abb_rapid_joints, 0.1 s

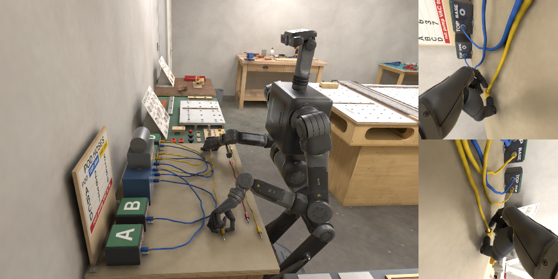R joints -22 13 -1 124 -32 -66 -3, 313 -376 1, 2 -69 -72, 100 3 0, 13, tips 17 28 106, 17 67 107, 7 44 74, -10 40 66, -22 39 59. L joints -14 12 -16 121 -42 -79 7, 325 314 1, -4 69 -72, -100 -5 0, 13, tips 17 -27 106, 17 -66 107, 7 -44 74, -10 -40 66, -22 -39 60. Torso joints 385. Base. Camera 483 1093 784, -10 -90 -43, -99 9 5
T_ROB_R: MoveAbsJ [-22.0,12.7,-1.5,124.2,-31.7,-65.6,-3.1], vmax, fine, tool0;
T_ROB_R: g_MoveTo 12.8;
T_ROB_R: Set_thumb [16.7,27.7,106.0];
T_ROB_R: Set_index [17.2,67.1,107.4];
T_ROB_R: Set_middle [6.6,43.9,73.8];
T_ROB_R: Set_ring [-10.2,39.9,65.7];
T_ROB_R: Set_little [-21.6,38.9,59.0];
T_ROB_L: MoveAbsJ [-14.4,12.4,-16.2,121.1,-42.1,-79.4,7.1], vmax, fine, tool0;
T_ROB_L: g_MoveTo 12.5;
T_ROB_L: Set_thumb [17.1,-27.4,105.8];
T_ROB_L: Set_index [17.4,-66.4,107.3];
T_ROB_L: Set_middle [6.5,-43.6,73.9];
T_ROB_L: Set_ring [-10.1,-39.8,66.1];
T_ROB_L: Set_little [-21.6,-38.7,59.7];
Set_torso [384.8];
Set_base [0.0,0.0,0.0];

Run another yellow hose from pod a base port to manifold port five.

T_ROB_R: MoveAbsJ [-21.8,12.7,-1.5,123.9,-31.5,-66.0,-3.4], vmax, fine, tool0;
T_ROB_R: g_MoveTo 8.4;
T_ROB_R: Set_thumb [17.7,32.7,106.0];
T_ROB_R: Set_index [18.2,62.1,107.3];
T_ROB_R: Set_middle [6.6,44.0,73.5];
T_ROB_R: Set_ring [-10.3,39.9,65.6];
T_ROB_R: Set_little [-21.0,38.7,58.8];
T_ROB_L: MoveAbsJ [-14.4,12.4,-16.3,120.9,-42.0,-79.2,7.2], vmax, fine, tool0;
T_ROB_L: g_MoveTo 8.5;
T_ROB_L: Set_thumb [17.8,-32.5,107.0];
T_ROB_L: Set_index [18.4,-62.3,108.3];
T_ROB_L: Set_middle [6.5,-43.6,74.1];
T_ROB_L: Set_little [-21.4,-38.7,59.7];
Set_base [0.2,-0.1,0.0];
